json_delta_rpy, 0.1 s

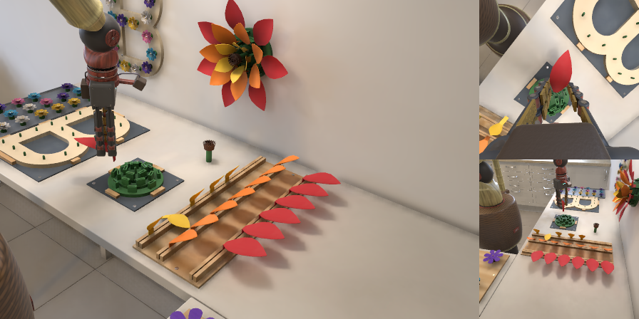R 489 184 94, 2 11 -99, 53 84 10, 38. Base. Camera 53 -737 647, 59 62 -51, 74 -66 6

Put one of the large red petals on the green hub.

{"arm": {"position": {"x": 0.1, "y": -0.4, "z": -1.9}, "rotation": {"roll": 0.4, "pitch": 0.6, "yaw": 0.0}, "grip": 0.28}}
